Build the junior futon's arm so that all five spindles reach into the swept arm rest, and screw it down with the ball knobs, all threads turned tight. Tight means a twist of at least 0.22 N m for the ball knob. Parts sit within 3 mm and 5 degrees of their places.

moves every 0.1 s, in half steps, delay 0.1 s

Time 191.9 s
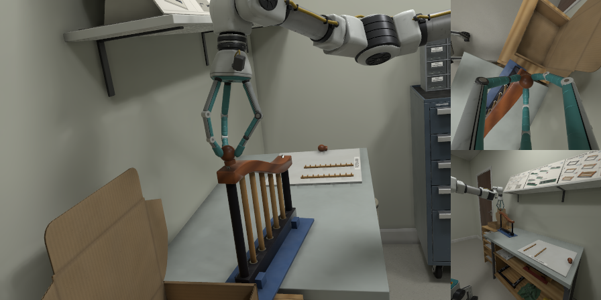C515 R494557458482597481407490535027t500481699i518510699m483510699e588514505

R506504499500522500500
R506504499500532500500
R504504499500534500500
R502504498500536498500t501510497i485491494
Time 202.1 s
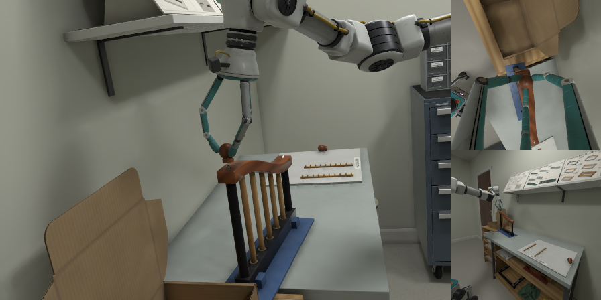C515 R494556458474597499459490590026t500481699i517510699m483509698e588518501

hold
hold
hold
hold
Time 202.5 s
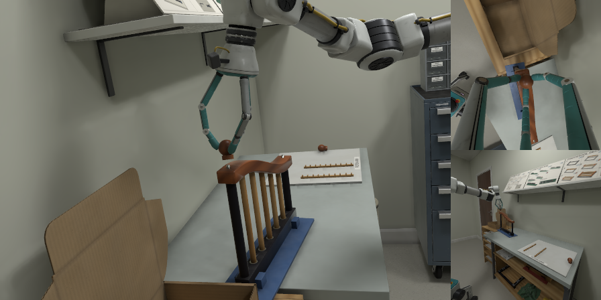C515 R494554458474597499459490590026t500481699i517510699m483510698e588517501

R502496500502490500500
R502498502502478500500
R501498504500470500500
R501498506500466500500
R501498506500464500500
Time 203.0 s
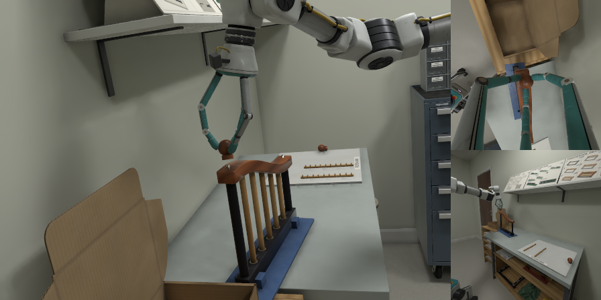C515 R494555458474597498451489587026t500481699i517510699m483510698e588517501

R501496506500464500500
R501496506500464500500
R501496506500464500500
R499496506500464500500
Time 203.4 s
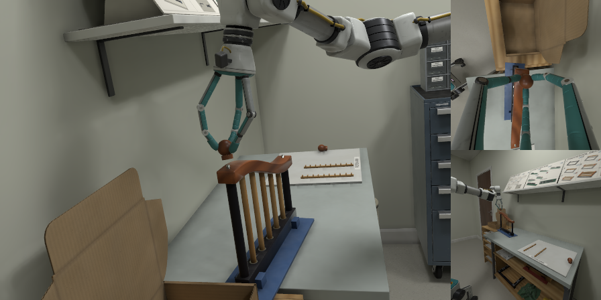C515 R493555459476597492435490575026t500481699i517510699m483510698e588516504

R499498506500464500500
R499498506500464500500
R499498506500464500500
R501496504500464500500t501510498i487490496m511495497
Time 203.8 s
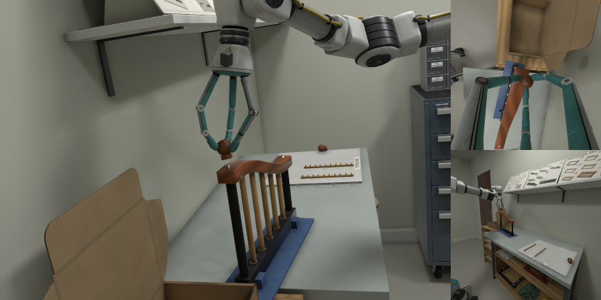C515 R493555460478597488422490561026t500481699i517510699m483510698e588515505

R499496506500464500500
R501496504500464500500i486489495
R499498504500466500500
R500498502500476500500
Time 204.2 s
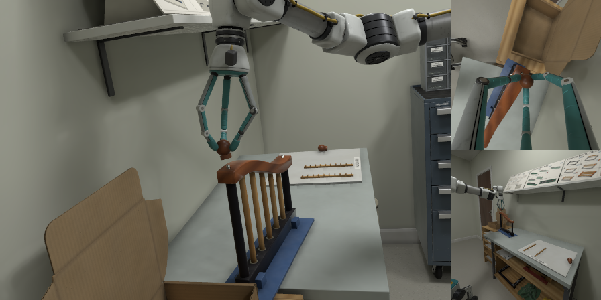C515 R492555461481597484411490545027t500481699i518510699m483510699e588513504

hold
R504496499
hold
Rt501510497i485491495m511493497
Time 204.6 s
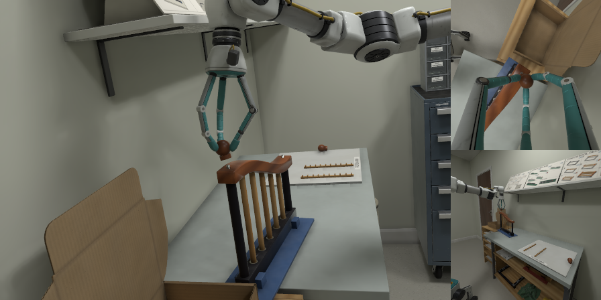C515 R492555461483597481407490535027t500481699i518510699m483510699e588512503

hold
hold
R502496500
hold
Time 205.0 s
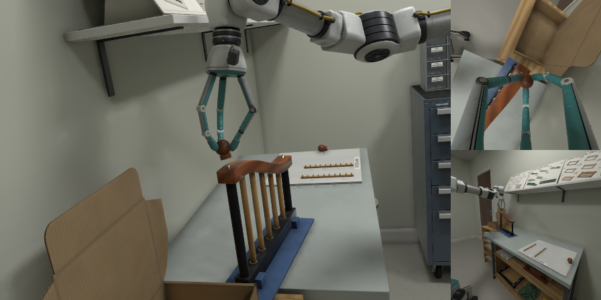C515 R492555461483597482407490535027t500481699i518510699m483510699e588512503

R500496502498500502500
hold
hold
hold
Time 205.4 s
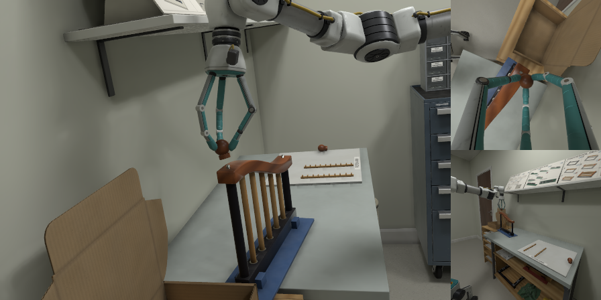C515 R491555462482597481407490535027t500481699i518510699m483510699e588512504

hold
R503496496502496502500
R505496495504490503500
R507496491509482509500e503500508
R509498489512476515500e502506518
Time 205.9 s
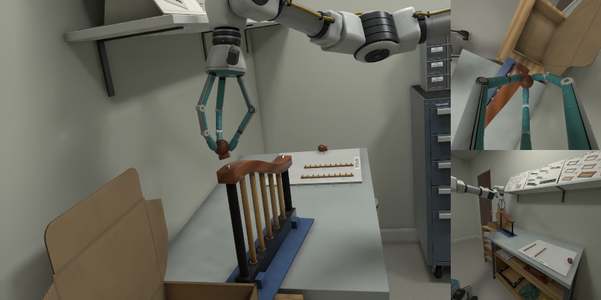C515 R491555461482596481406489533027t500481699i518510699m483510699e588512504

R509498489514470518500
R509498489515466520500
R508498487517466520500
R508498487516466518500
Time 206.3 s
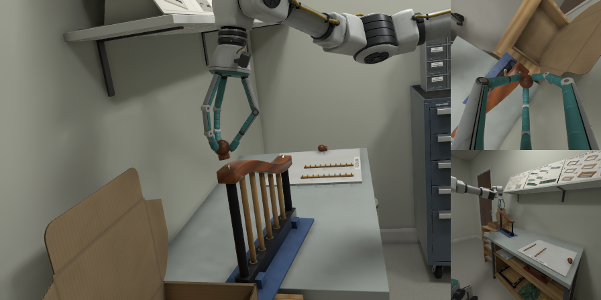C515 R491554460476596485404479519027t500481699i518510699m483510699e589514508

R507498489514474514500
R505496491509480511500
R505496493505488507500
hold
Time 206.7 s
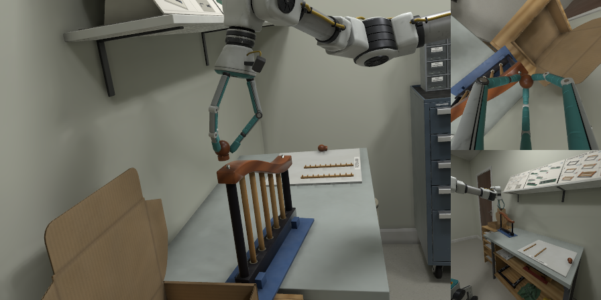C515 R492555459470595488405470501027t500481699i518510699m483510699e590516511

hold
hold
hold
R506500497
hold
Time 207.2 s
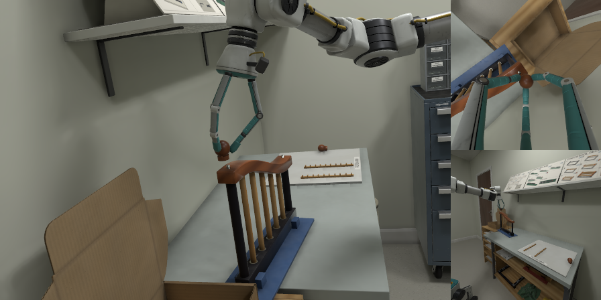C515 R492554459468594488405468498027t500481699i518510699m483510699e590516511

R510504497t501510497i486489494m511494496
R512504496
R513506494
R513506494
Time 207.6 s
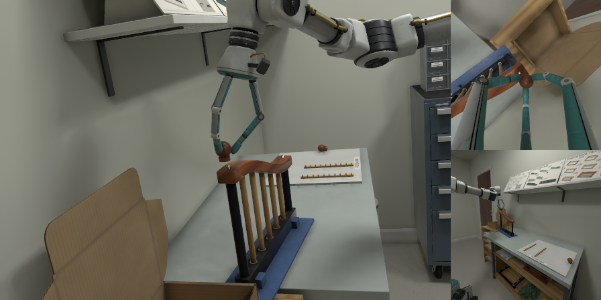C515 R492555458468594488405468498027t500481699i518510699m483510699e590517512

R511508495
R510508497t501510497i486490495
R506506497
R506506497
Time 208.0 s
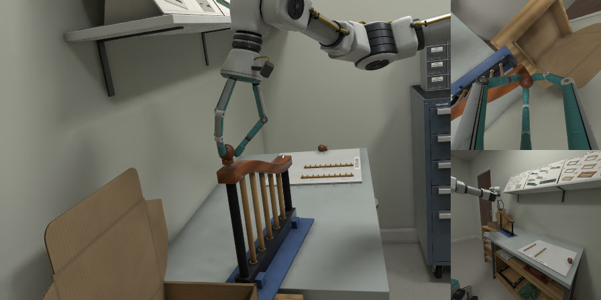C515 R494557458468594488405468498027t500481699i518510699m483510699e591518513

R504504498
hold
hold
R506498497
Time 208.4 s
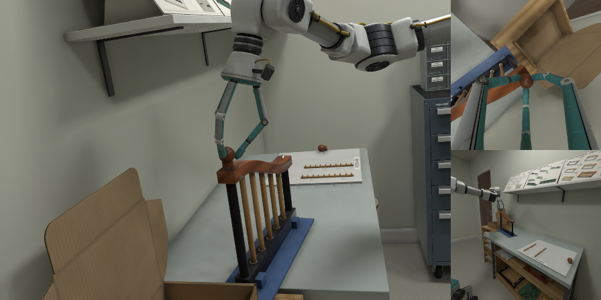C515 R494558458468594488405468498026t500482699i518510699m483510699e591519513

hold
hold
R506500497
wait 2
R503500496500522500500
R503500496500544500500
R503500494500562500500
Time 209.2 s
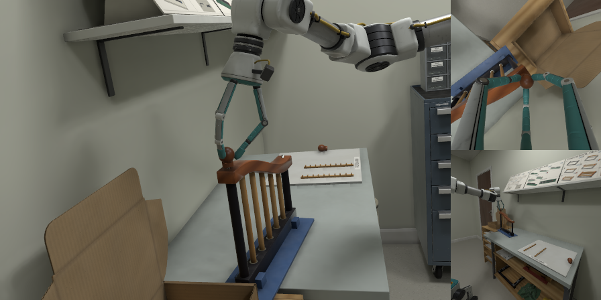C515 R494558458468594489405468503026t500482699i518510699m483511699e591519513

R503500492500568500500e489500461
R503500492502572500500e490496455
R503500492502572500500
R501500492502574500500t501509498i485491495m511492496
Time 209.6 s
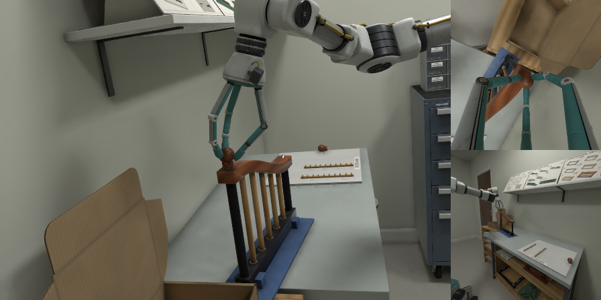C515 R494558458466594501412468536026t500482699i518510699m483511699e590519508

R501500492500570500500
R501496494500552500500
R501492496
R502490500
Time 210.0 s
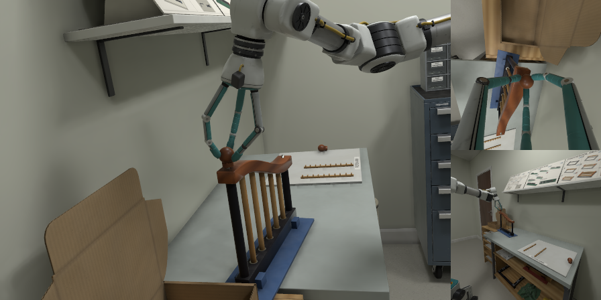C515 R494558458469594513430468564026t500482699i518510699m483511699e588518499

hold
R504492499t501510497i484491494
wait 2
R504496498t500505498i492496497m505497498
R504498498502494500500t500501500i500500501m500501500
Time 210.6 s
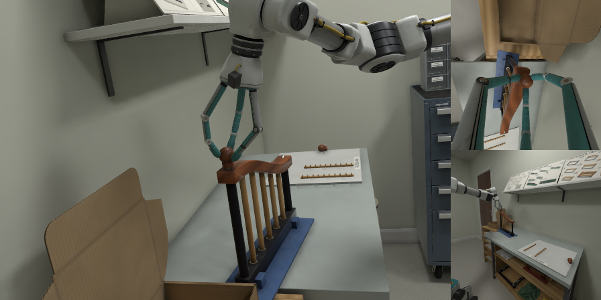C515 R493558458470594514432468566026t500481700i518509699m483510699e588518497

R504500498512456496500t500499500i501501500m499501500
R504500499525412491500t500499500i501501500m499501500e501486524
R504500499535374488500t500498500i502501499m499501500
R502498502541358487500t500497500i503501500m498501500
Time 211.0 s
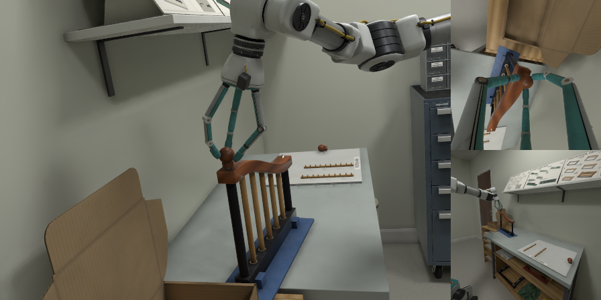C515 R493558458468594513416466543031t500479700i519511699m481511699e588518499

R504498501541352487500t500495500i503502500m496502500
R504496501543352488500m497502500e502474534
R504498501543350488500
R504496501543350490500
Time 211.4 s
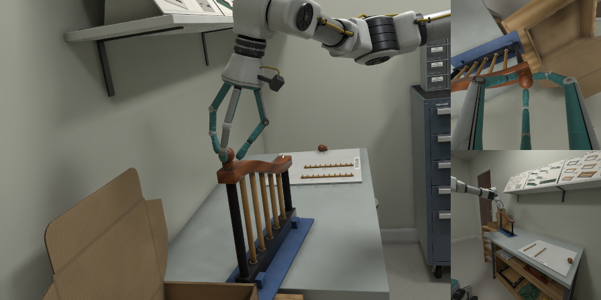C515 R493558458467594508412472463039t500474700i522512699m478513699e588514505

R504498501543350492500
R504498501544350494500e506480528
R504496501544350498500
R504496501544350498500
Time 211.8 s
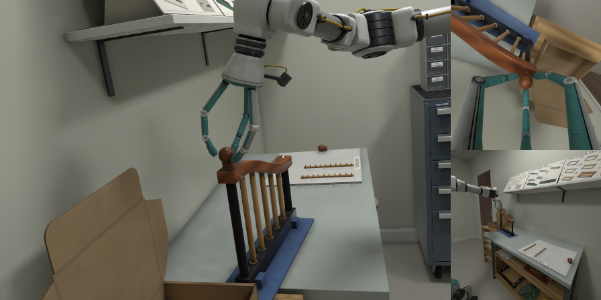C515 R493558458466594502468491406040t500473700i522513699m478513699e589511510

R504498499544350500500
R502496500545350502500e504482518
R502496500543350505500
R504496501543350507500t500503500i498499501m501499501
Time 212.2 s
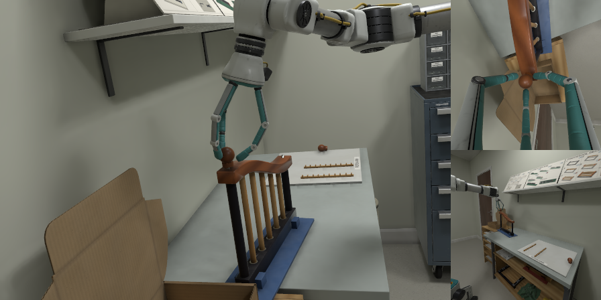C515 R493558458466594497546514413040t500473700i522513699m478513699e590508514

R504498501543350507500t500505500i496498501m503498501
R502498502543350509500t500505500i495498500m504498500e506486513
R502496502544350511500t500505500i494497500m505497500
R502496500538366511500t500501500i494497500m505497500
